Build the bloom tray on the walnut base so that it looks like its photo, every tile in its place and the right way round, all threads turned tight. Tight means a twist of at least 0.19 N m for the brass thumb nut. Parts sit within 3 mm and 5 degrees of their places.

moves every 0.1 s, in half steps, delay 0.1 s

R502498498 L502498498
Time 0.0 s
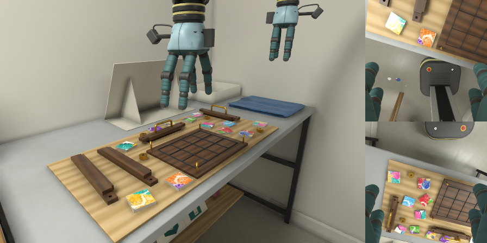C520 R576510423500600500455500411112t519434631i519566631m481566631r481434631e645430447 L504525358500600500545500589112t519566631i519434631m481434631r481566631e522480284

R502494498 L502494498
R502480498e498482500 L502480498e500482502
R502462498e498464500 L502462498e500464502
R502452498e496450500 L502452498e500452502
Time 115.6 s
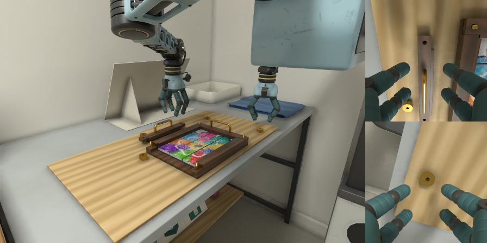C520 R577568445500600500408500540037t519473630i519526631m481526631r481474631e643477458 L492560445500600500572500431040t518528631i519472631m481472631r481528631e476485372

hold
hold
R498508498 L489504489
R498518500 L480510478
R496530500 L468522464
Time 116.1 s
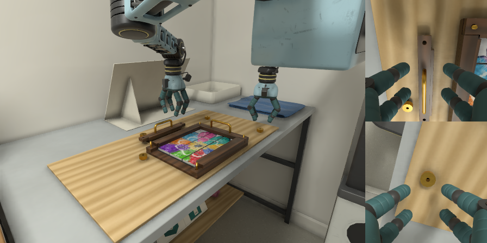C520 R577569445500600500408500540037t519473630i519526631m481526631r481474631e642478459 L491560444500600500572500431040t518528631i519472631m481472631r481528631e474485371

R496534500 L461530455
R496534498 L461542457
R498530498t500505500i500495500m500494500r500505500 L466550464
R500524496t500511500i500489500m500489500r500511500 L479552475
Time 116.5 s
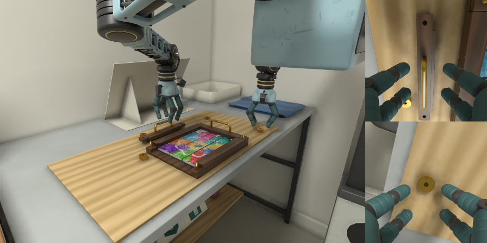C520 R576574445500600500408500540036t519474630i519526631m481526631r481474631e640481460 L485566437500600500572500431040t518528631i519472631m481472631r481528631e469488366

R500516498t500508500i500492500m500493500r500508500 L488548484t500494500i500505500m500506500r500494500
R500510498t500503500i500494499m500494499r500506499 L495536491m500510500r500490500
Rt500507497i500488495m500488495r500512495 L499524494t500494500i500505500m500505500r500495500
Rt500512495i500480492m500480491r500519492 L498512496t500494500i500505500m500505500r500495500
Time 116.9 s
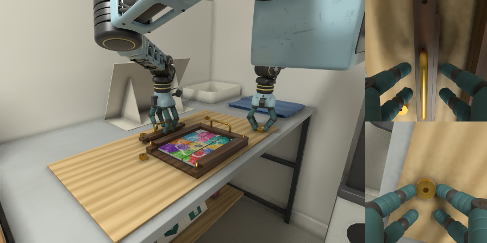C520 R576577445500600500408500540021t519481631i519519631m481516630r481483630e639482460 L483574435500600500572500431031t518523631i519476631m481478631r481522631e470491365

Rt500513495i500480492 Li500505500m500499500r500500501
Rt500514495i500479492m500488495r500512495 Lt500497499i500503499m500504499r500496499
R500496498 Lt500492497i500511496m500513496r500488496
R500482498 Lt500487495i500519493m500521492r500480492
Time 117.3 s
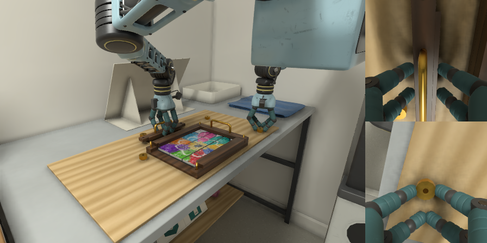C520 R576578445500600500408500540018t519483630i519517630m481505626r481494626e639482460 L483575435500600500572500431026t518520632i519478631m481478631r481521631e470492365

R495464495i500479491 L500496498t500486495i500520493m500522492r500480492
R473444489500498500500 L500480498t500486494i500521492m500522491r500479491
R446432482502496500500 L501460494500498500500m500522491r500479491
R417434466500492500500 L503438476500484500500i500522491
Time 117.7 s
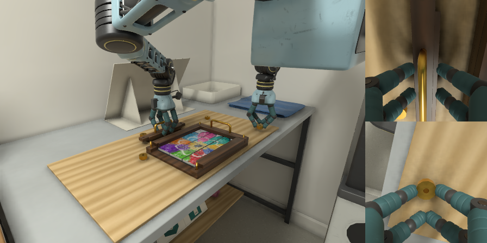C520 R574571445500600500408500539018t519483630i519517630m481505627r481494626e639481461 L483574435500600500572500431024t518519630i519479631m481480631r481520630e469490364

R399444452500488500500e413554540 L510426451500468500500m500523491
R392454445500488500500 L513440421500440500500e445460441
R395460447502488500500 L518464399500416498500e446468431
R409466455500490500500 L519486391500400498500e452482426
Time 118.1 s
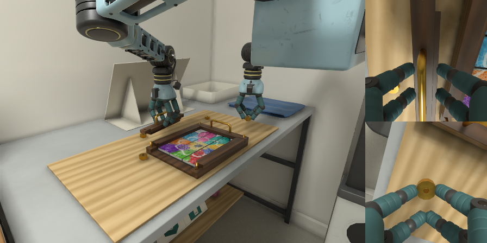C520 R557562437500600500406500533018t519483630i519517630m481505627r481494626e622491467 L484563426499600501586501450024t518519630i519479631m481480631r481519630e460484355

R424472463500492500500 L521494394498394498500e462498427
R445478473 L520496398498394498500e470504430
R462484481 L522498400498394498500
R481490490500498502500 L522500396498394500500
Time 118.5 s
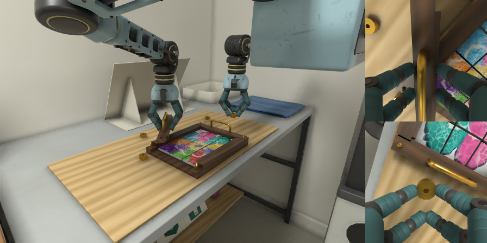C520 R544557431501600500404500529018t519483630i519517630m481505627r481494626e609496469 L488562408500600501600500510024t518519630i519479631m481480631r481519630e454483342

R493496493 L523502394498398500500
L520506400498414500500
L518512414498434498500
L513520439498460498500
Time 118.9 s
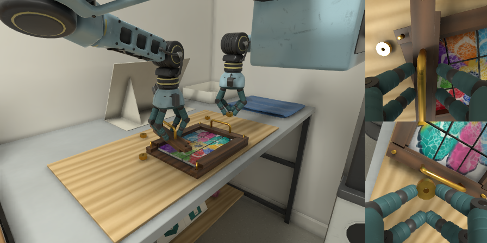C520 R542556430500600500404500529018t519483630i519517630m481505627r481494626e608496469 L491562393499600501581500558024t518519630i519479631m481480631r481519630e451484331

L508524465498480500500
L504518484498492500500
hold
L502502498
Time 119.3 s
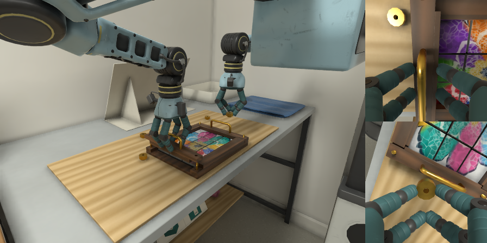C520 R542556430500600500404500529018t519483630i519517630m481505627r481494626e608496469 L492566385500600500569500572024t518519630i519479631m481480631r481519630e451487325

hold
hold
R500498498
hold
hold
L502498500
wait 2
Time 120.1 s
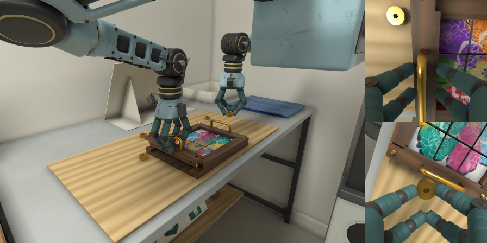C520 R542556430500600500404500529018t519483630i519517630m481505627r481494626e608496469 L492566385500600500569500572024t518519630i519479631m481480631r481519630e451487326

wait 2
L502502498
Rt500512496i500478490 L502504498500502500500
L502506498
L502506498
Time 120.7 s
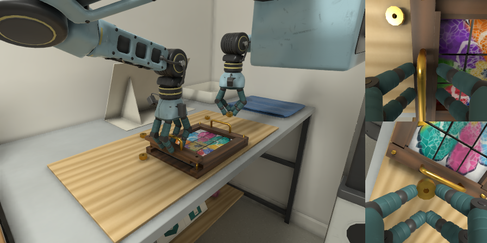C520 R542556430500600500404500529018t519483630i519517630m481505627r481494626e608496469 L493567385500600500569500572024t518519630i519479631m481480631r481519630e451487326

L502508498t500487496m500523490r500479491
L500510498
L500510498
L500510498
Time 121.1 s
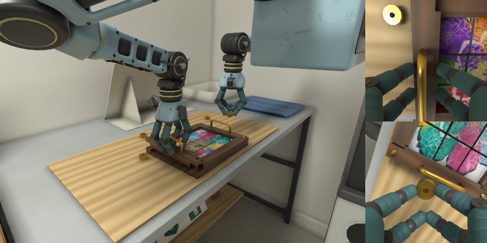C520 R542556430500600500404500529018t519483630i519517630m481505627r481494626e608496469 L493568385500600500570500572024t518519630i519479631m481480631r481519630e451488326

L500510498
L500512498
L500512498
L500512498
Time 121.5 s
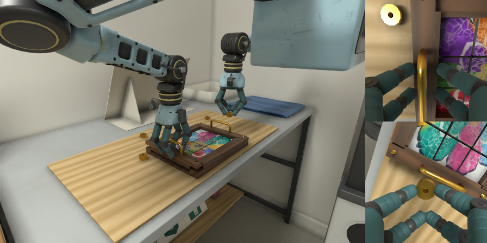C520 R542556430500600500404500529018t519483630i519517630m481505627r481494626e608496469 L493571385500600500570500572024t518519630i519479630m481480631r481520630e452489326

L500512498
L502512498
hold
hold
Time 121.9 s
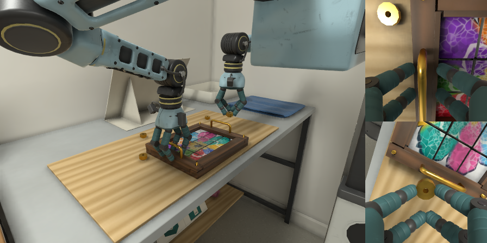C520 R542556430500600500404500529018t519483630i519517630m481505627r481494626e608496469 L493573385500600500570500572024t518519630i519480630m481480630r481520630e452490327

hold
Lt500493498i500511496m500512496r500489496
Lt500499500i500499500m500499500r500499500
Lt500502500i500498500m500498500r500502500
Lt500504500i500496500m500496500r500504500
Lt500505500i500496500m500496500r500504500
L500500498i500497500m500497500
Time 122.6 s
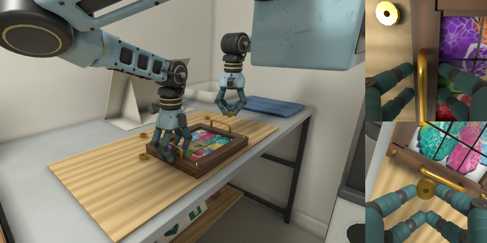C520 R542556430500600500404500529018t519483630i519517630m481505627r481494626e608496469 L493573385500600500570500572032t518524631i519475631m481476631r481523631e452490327

Lt500503500r500503500
Lm500499500
Lm500499500
Li500499500r500501500
L502488498i500500501
L502470498
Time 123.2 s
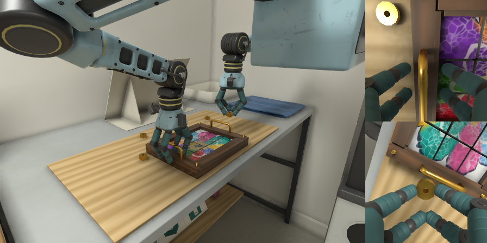C520 R542556430500600500404500529018t519483630i519517630m481505627r481494626e608496469 L493573385500600500570500572037t518526631i519473631m481474631r481526631e452490327

L498442500500506500500
L490414501500518500500
L474406501500548500500e488442482
L449420502500584500500
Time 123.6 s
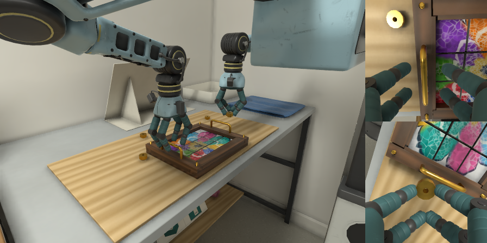C520 R542556430500600500404500529018t519483630i519517630m481505627r481494626e608496469 L491561385500600500577500564036t518527631i519474632m481474631r481526631e450484324

L429446504500614502500
L417472506498630502500
L417498506498630502500
L421518507498624500500
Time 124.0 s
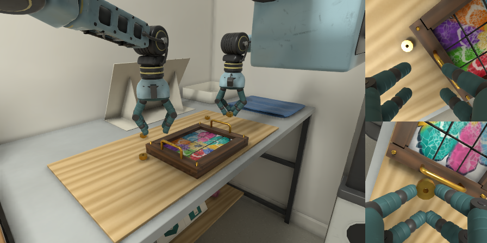C520 R542556430500600500404500529018t519483630i519517630m481505627r481494626e608496469 L478554386500600500600500497036t518527631i519474632m481473631r481526631e449477319

L435540504500602500500
L456558501500572500500e501512506
L476564499502542502500e501514510
L490554499
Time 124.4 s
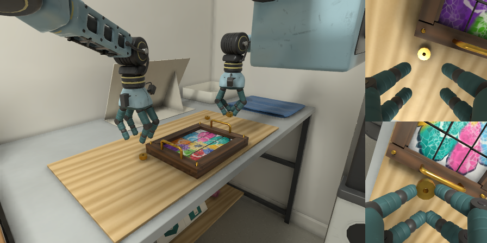C520 R542556430500600500404500529018t519483630i519517630m481505627r481494626e608496469 L468563387501600499586499450036t518527631i519474632m481473631r481526631e450479319

L498536498
hold
L502504498500500500500
hold
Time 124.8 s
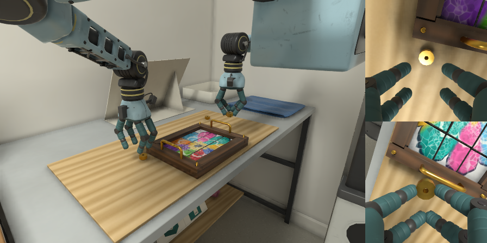C520 R542556430500600500404500529018t519483630i519517630m481505627r481494626e608496469 L468568387500600500585500447036t518527631i519474632m481473631r481526631e450480320

hold
hold
L502510500
L502520500
L502530500
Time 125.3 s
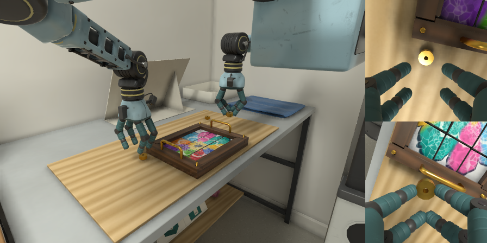C520 R542556430500600500404500529018t519483630i519517630m481505627r481494626e608496469 L468568387500600500585500447036t518527631i519474632m481473631r481526631e450481321

L502534498
L500534498
L502532498t500495500i500506499m500505500r500495500
L502524498t500489500m500511500r500489500
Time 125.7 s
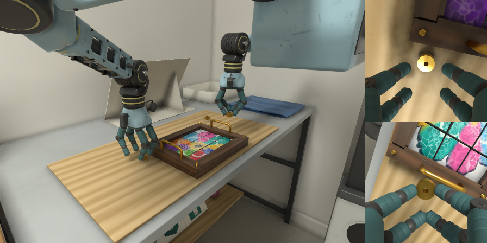C520 R542556430500600500404500529018t519483630i519517630m481505627r481494626e608496469 L468574387500600499585500447036t518526631i519474632m481474631r481526631e450484322

L502518498i500506499
Lt500495500i500505500m500504500r500496500
Lt500501500i500504500m500503500r500497500
Lt500498499i500503499m500503499r500497499
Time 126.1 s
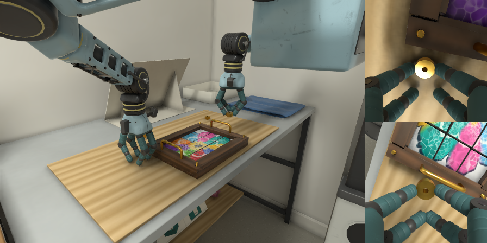C520 R542556430500600500404500529018t519483630i519517630m481505627r481494626e608496469 L468577387500600500585500447021t518517631i519480631m481483631r481517631e451485323

Lt500491497i500511496m500512496r500488496
Lt500485495i500518493m500519492r500481492
L500496500t500485494i500521491m500518491r500482491
L500478500m500512494r500488494
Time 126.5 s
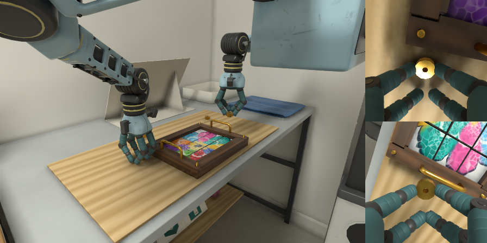C520 R542556430500600500404500529018t519483630i519517630m481505627r481494626e608496469 L468578387500600500585500447018t518515630i519481631m481492628r481507628e451485323

L502454498500498500500t500488495i500520492m500508496r500492496
L506422497500486500500t500489496i500518493m500507497r500493497
L515400496500466500500i500517494m500506498r500494498
L531406492500428500500t500490497m500505498r500495498
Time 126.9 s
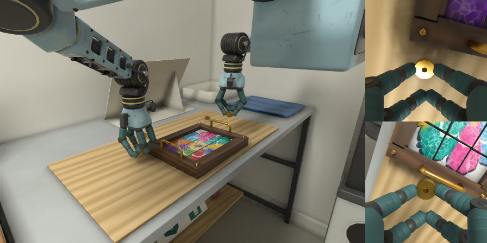C520 R542556430500600500404500529018t519483630i519517630m481505627r481494626e608496469 L468571387500600500586500449017t518515630i519481631m481494627r481506627e450482321

L548428487500392500500i500516494r500495498
L558458485500368500500t500491497i500515494m500504498r500496498e499494494
L562478483500358498500t500492497i500514495m500503499r500497499e502504504
L562490483500358498500i500513496m500502500r500498500e501508508
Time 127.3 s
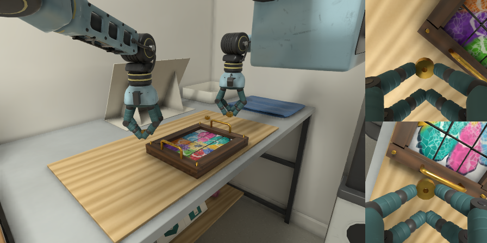C520 R542556430500600500404500529018t519483630i519517630m481505627r481494626e608496469 L475557386499600501600501502018t518515631i519481631m481494627r481506627e450478317

L560496483498356498500t500493498i500512497m500501500r500499500
L558498485500356500500i500511497
L556500484500356500500t500494498m500500499r500500499
L556500484500356500500t500495498i500509497m500499500r500501500
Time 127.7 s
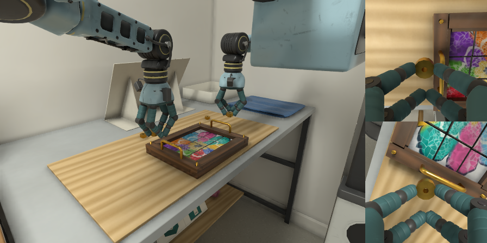C520 R542556430500600500404500529018t519483630i519517630m481505627r481494626e608496469 L485556383500600500563500577018t518515631i519481631m481493628r481507628e450481318

L556500482500356498500i500508497m500498500r500502500
L558500483500356498500t500496499m500499501r500502501e506528515
L562500483500358498500t500495498i500510496r500500501e508530519
L564500483500360500500t500493498i500512496m500503499r500497499e509536523
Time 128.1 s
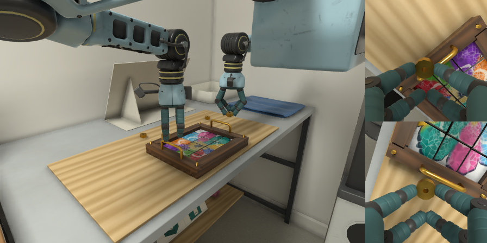C520 R542556430500600500404500529018t519483630i519517630m481505627r481494626e608496469 L496556380500600500471500596019t518516631i519481631m481491628r481509628e451487321

L564502483500366500500e513542524
L562508483500382500500i500511497m500502499r500498499e515544524
L556516484500404498500t500494498i500510497e516542520
L542524487500436498500r500500501
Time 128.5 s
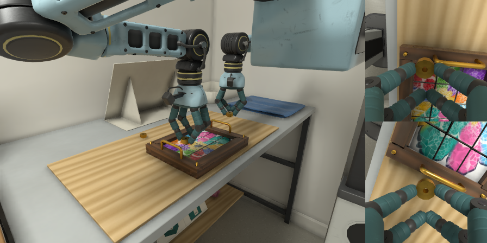C520 R542556430500600500404500529018t519483630i519517630m481505627r481494626e608496469 L506557378499600500416499555018t518516631i519481631m481493628r481507628e453493324

L525528491i500509497m500499500r500501500
L511520495500488500500
Lt500495498r500501500
L502502498i500508497
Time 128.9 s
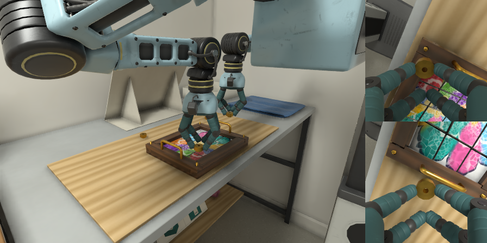C520 R542556430500600500404500529018t519483630i519517630m481505627r481494626e608496469 L511561376500600500404500529018t518515631i519481631m481492628r481508628e455498326

Li500509497
Lt500494498i500510497m500501500r500499500
R502500498 L500500498t500493498i500512496m500503499r500497499
Re500498498 L500502498e500496498
R500502498e498492498 Le502490498
R500500498e498484496 Li500511497m500501500e504482498
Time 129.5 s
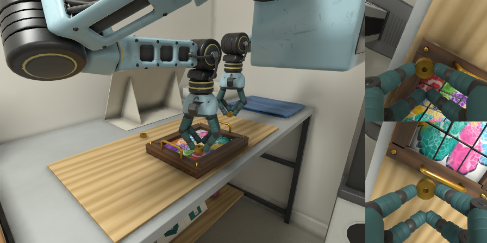C520 R542556430500600500404500529018t519483630i519517630m481505627r481494626e608496469 L511562376500600500404500529018t518515631i519481631m481493628r481507628e455498326

Re498478496 Lt500494498i500510497r500499500e504478498
Re500476496 L500498498m500499500r500500499e504478498
R502498498e500480496 Lt500495498i500509497r500501500e504482498
Lm500499500
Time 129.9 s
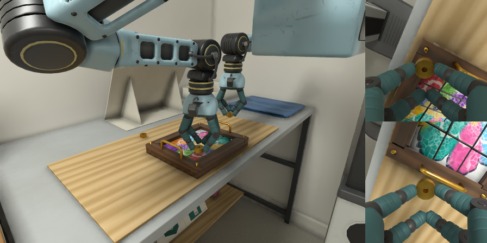C520 R542556430500600500404500529018t519483630i519517630m481505627r481494626e608492468 L511562376500600500404500529018t518515631i519481631m481492628r481507628e456494326

hold
Lt500494498i500511497m500501500r500499500
Lt500493498i500512496m500503499r500498499
Lr500497499
Lr500498499
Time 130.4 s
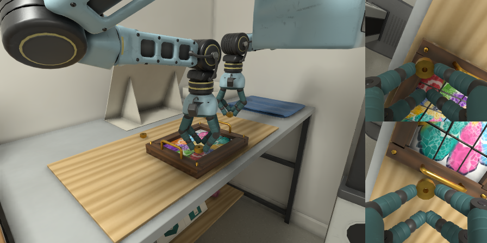C520 R542556430500600500404500529018t519483630i519517630m481505627r481494626e608492468 L511562376500600500404500529018t518515631i519481631m481493628r481507628e456494326

R502498496 Li500511496m500501500r500499500
R514502486 Lt500494498i500510497
R528506471 Lm500499500r500501500
R544512455 Lt500495498i500509497
R555518446 L502498498m500499500
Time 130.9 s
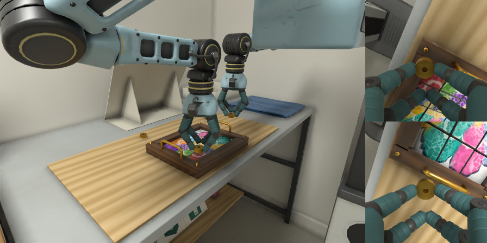C520 R544557429500600500404500529018t519483630i519517630m481505627r481494626e609492468 L511562376500600500404500529018t518515631i519481631m481493628r481508628e456494326

R548520451
R534520464 Lt500494498i500511496m500502499r500498499
R518514480 Lt500493498i500512496m500503499r500497499
Lt500492498i500513496
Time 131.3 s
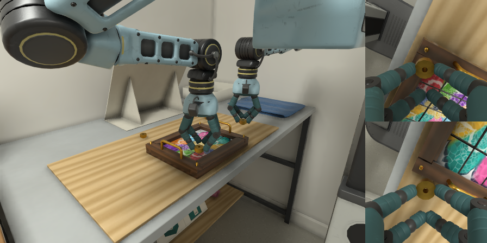C520 R552560421499600500404499529018t519483630i519517630m481505627r481494626e612494466 L511562376500600500404500529018t518516631i519481631m481492628r481508628e456494326

Lm500503499r500497499
Li500512496m500502499r500498499
Lt501494498i500511497m500501500r500499500
R500500498 Lt501495498i500509497m500498501r500501501
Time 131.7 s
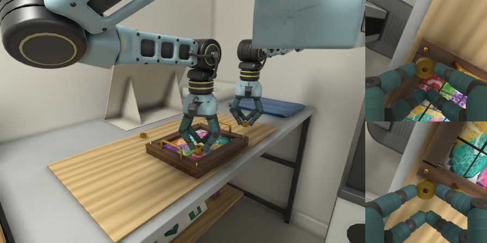C520 R553561420500600500404500529018t519483630i519517630m481505627r481494626e613495466 L511562376500600500404500529018t518515631i519481631m481493628r481507628e456494326

R499504494 L499502492t500496498i500508497r500502501
R495508487 L496506485t500496499i500507498m500497501r500503501
R494512483 L494512481r500502501
R494516483 L494516481t500494498i500509497m500501500r500499500
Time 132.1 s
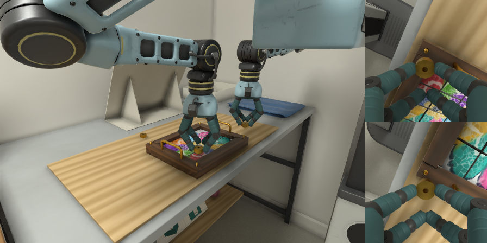C520 R552562419500600500404500529018t519483630i519517630m481505627r481494626e611496465 L511562375500600500404500529019t519516631i519481631m481491629r481509629e456494324

R498518486 L496518485
R499518492 L497518490i500508497m500501499r500499499
R500516496 L498516496t500495499
R500512498 L500512498m500499500r500501500
